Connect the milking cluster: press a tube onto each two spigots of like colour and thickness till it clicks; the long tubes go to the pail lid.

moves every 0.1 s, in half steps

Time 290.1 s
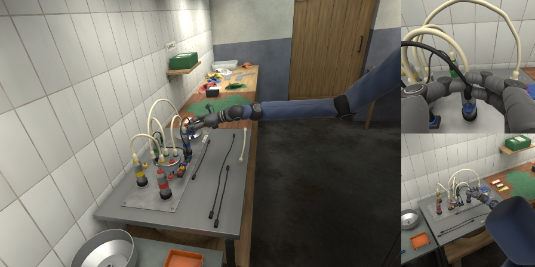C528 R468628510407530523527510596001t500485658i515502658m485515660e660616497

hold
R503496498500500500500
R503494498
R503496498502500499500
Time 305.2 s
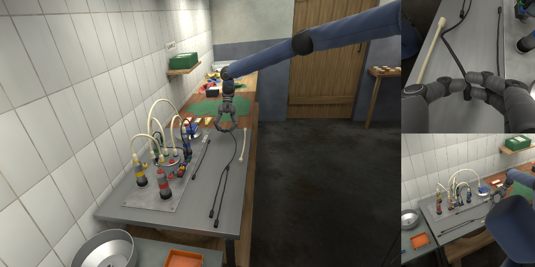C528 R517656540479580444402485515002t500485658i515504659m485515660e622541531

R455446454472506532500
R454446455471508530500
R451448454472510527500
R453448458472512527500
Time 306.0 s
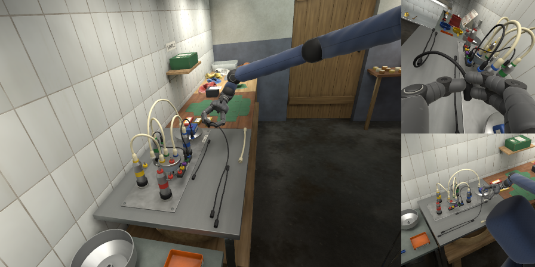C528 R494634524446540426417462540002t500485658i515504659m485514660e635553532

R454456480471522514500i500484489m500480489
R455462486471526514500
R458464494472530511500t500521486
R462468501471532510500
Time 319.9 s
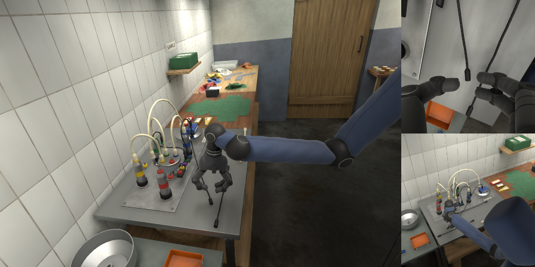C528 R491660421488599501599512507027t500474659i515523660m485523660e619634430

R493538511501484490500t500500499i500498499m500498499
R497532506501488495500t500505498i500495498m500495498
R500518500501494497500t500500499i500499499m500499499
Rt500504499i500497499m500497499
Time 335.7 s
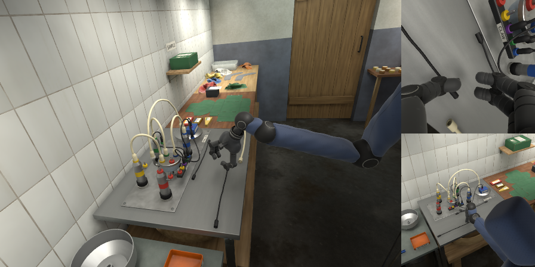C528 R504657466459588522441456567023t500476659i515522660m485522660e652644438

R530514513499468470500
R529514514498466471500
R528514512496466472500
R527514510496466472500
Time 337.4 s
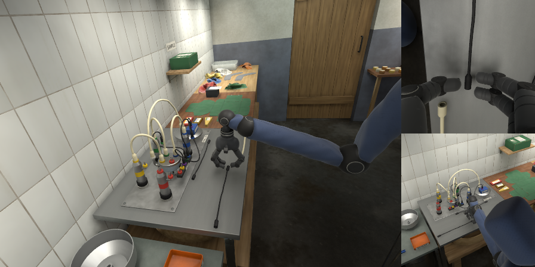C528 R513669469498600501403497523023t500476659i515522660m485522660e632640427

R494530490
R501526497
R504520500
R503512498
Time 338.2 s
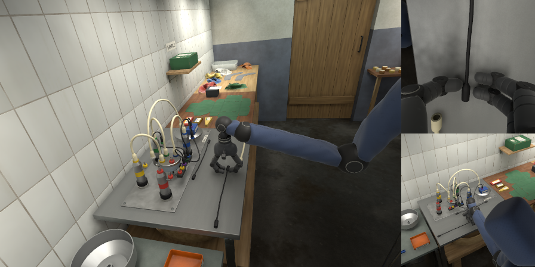C528 R512675469500600500403500524017t500479658i515519660m485518660e632640427

R503500498t500503500i500495500m500495500
Ri500495500m500495500
Rt500503500i500495500m500495500
R502498496t500498500i500496500m500501500
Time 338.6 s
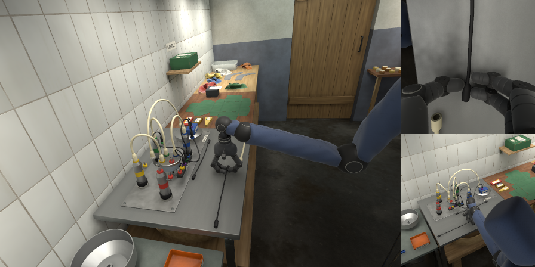C528 R512675469500600500403500524010t500482658i515514660m485514660e632640427

Ri500496500m500501500
R503498498i500495500
Rt500499501
R503498498i500496501
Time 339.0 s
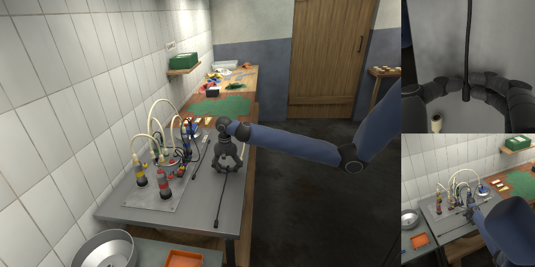C528 R512675468500600500403500524009t500480658i515509660m485515660e632640427

Ri500496501
Ri500495500
Rt500502500i500500499m500499500
Rt500505499i500499499m500497499
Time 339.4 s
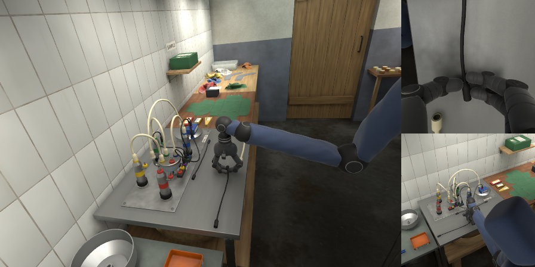C528 R512675468500600500403500524008t500480658i515505660m485515660e632640427

Rt500506498i500498498m500496498
Rt500506498m500496498
Ri500497498
hold
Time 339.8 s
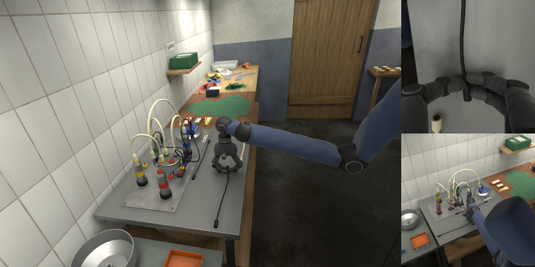C528 R512675468500600500403500524005t500483658i515506659m485515660e632640427

hold
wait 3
R503494498503508505500t500507497i500495498m500494498
R503492498507518512500t500513493i500490494m500489495
R505488497508526518500t500518489i500486491m500485492
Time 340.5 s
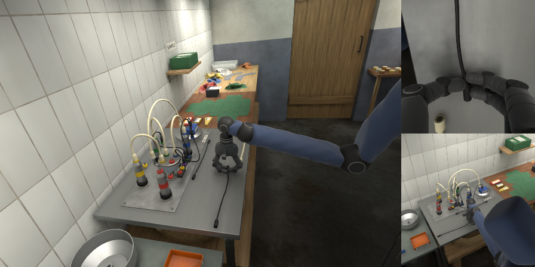C528 R512675468495600504406494532003t500484658i515505659m485514660e635641427

R508482498508532523500t500514492i500488494m500487494
R510478497509536527500t500510495i500492496m500490496
R511478499510538529500
R510476497508538530500t500512494i500491495m500489495
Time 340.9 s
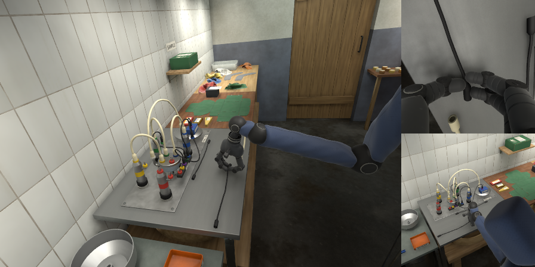C528 R513671468478597513420474555003t500484658i515505660m485514660e647644429

R512472498506536531500
R515468498504536532500t500512493m500488494
R517466497503536533500t500514491i500488493m500486493
R520462498501534534500t500516490i500487492m500485492
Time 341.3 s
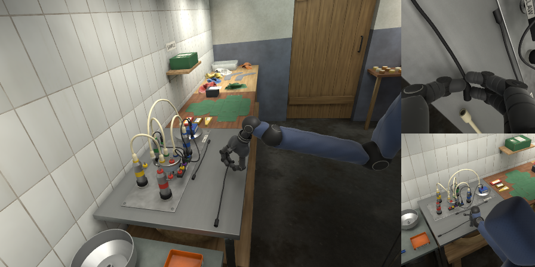C528 R515664468461589524446457572002t500485658i515504660m485514660e661646435

R522460499501534534500t500518489i500485491m500483491
R525456500499534535500t500520487i500484490m500482490
R527452499496532534500t500521486i500483489m500481489
R531446498495530535500
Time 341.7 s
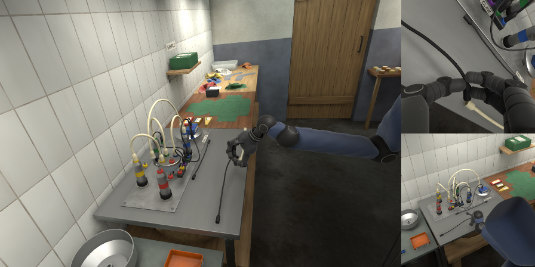C528 R520655469447578533477449583001t500485658i515504659m485513660e674645444

R533442497493528536500
R537438497490528535500
R541436495490526535500
R545430495492524534500e545506470
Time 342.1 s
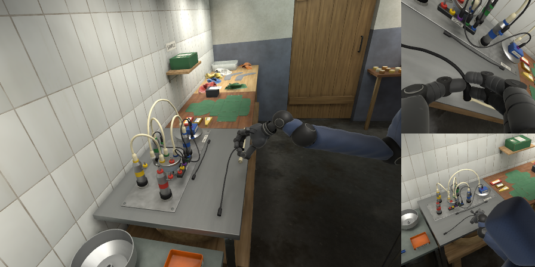C528 R528642469435565539507454588001t500485658i515504659m485513660e684646441

R550428495494524533500
R550422495498522533500
R548420491505520529500
R543416487511518528500
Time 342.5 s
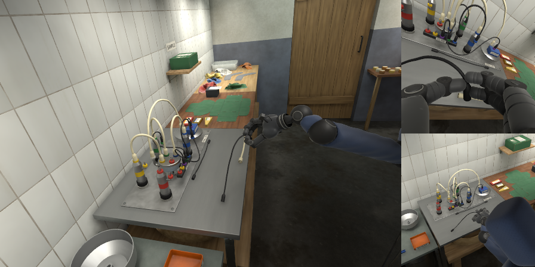C528 R537625468429550549530459586001t500485658i515503659m485513660e692647434

R534420483518514527500
R507438480517510530500
R478458478514506533500e523494519
R450484478505504534500
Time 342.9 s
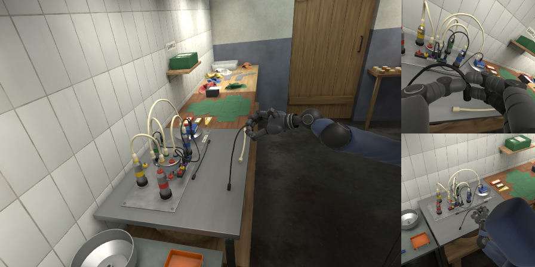C528 R537613465424529558545459580001t500485658i515503659m485513660e695648429

R431502480494502533500
R416514481485506529500
R409522482482508524500
R401526483480510521500m500481489e410508466
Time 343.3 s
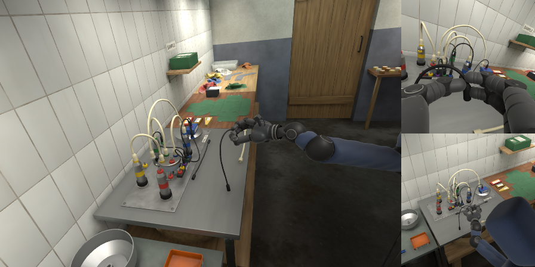C528 R519617462422520560556479580001t500485658i515503659m485513660e685649426

R398530487478512517500e401504464
R397532489480512514500e396500458
R398534494484512512500e396496458
R396534495487512514500e399490463
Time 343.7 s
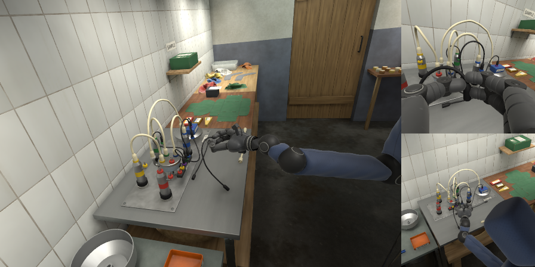C528 R496624460426520564565496576001t500485658i515503659m485513660e664649417

R396536495490510515500e402486469
R397536497495508515500e407482475
R401538499497508515500e409480478
R408536500501508518500e415476484
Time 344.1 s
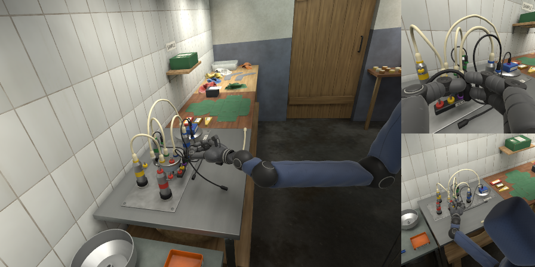C528 R475632460429513569570507571001t500485658i515503659m485513660e644645410

R418534501504506519500
R430530503503504517500
R443526505502502512500
R459522505502502508500
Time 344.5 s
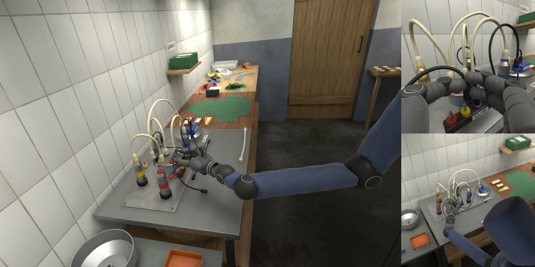C528 R460639461431503572572513569001t500485658i515503659m485513660e630641407

R474518508501500506500
R487508505t500519488i500486491m500483491
R498502501500500500500t500516491i500489494m500486493
Rt500512493i500491495m500488494
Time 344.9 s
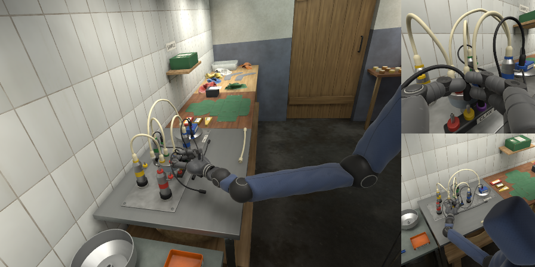C528 R457641462431502572572514568001t500485659i515503660m485513661e626639407

R502496496t500511494i500492496m500490495
hold
R502498499501500497500
R502502496504500495500
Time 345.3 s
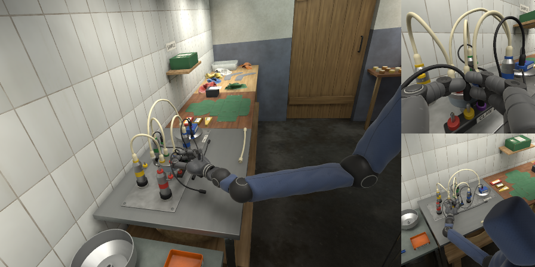C528 R457641462431502572572513568002t500484659i515504660m485514661e626639407

R504502495505500493500
R504504495505500493500
R502504496
R503506498
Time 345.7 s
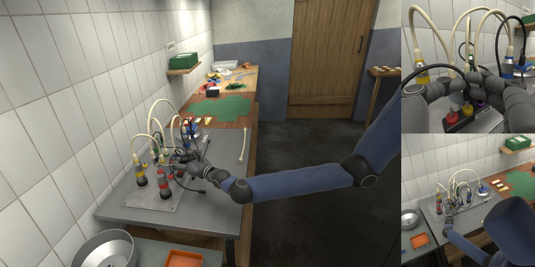C528 R458643461431503572572508569002t500484659i515504660m485514661e626639407

R502506499
R502506499
R503506498
R503506498e496498509
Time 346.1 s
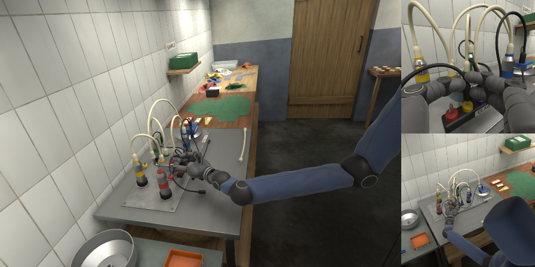C528 R458645461431503572572508569002t500484659i515504660m485513661e626639407

R502508499
R502510499t500512493m500489495
R503512498t500514491i500490493m500487493
R502514499t500516490i500488492m500485492
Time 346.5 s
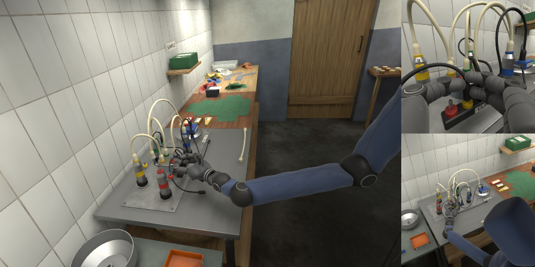C528 R458647461431503572572508569002t500484659i515504660m485513661e626639408

R502512499t500518488i500486491m500484491
R503514498t500520487i500485490m500482490
R502518499t500522485i500483489m500480489
R502520499
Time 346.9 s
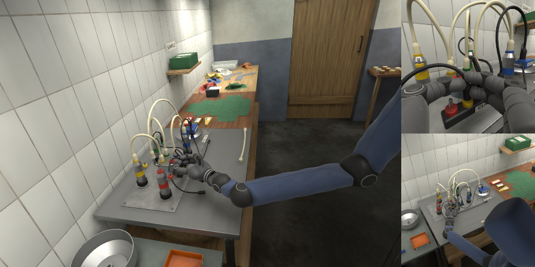C528 R458648461431503572572509569001t500484659i515503660m485513661e625639407

R502524499
R502520499
R502524499t500522485
R502528499
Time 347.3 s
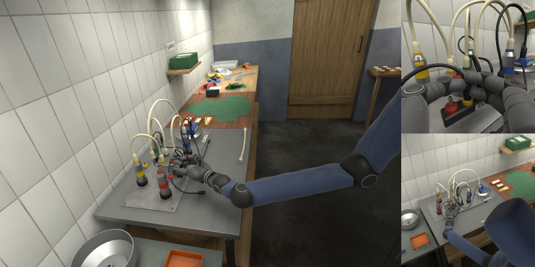C528 R458649461431502572572509569001t500484659i515503660m485513661e625638407

R502530499
R502534499
R500500500500500500500
hold
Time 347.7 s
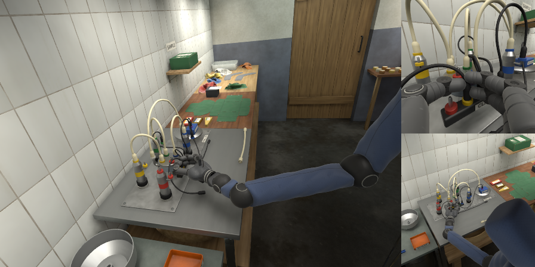C528 R458648461431503572572509569001t500485659i515503660m485513661e625638407

hold
hold
R502502499
hold
R502500499502500499500
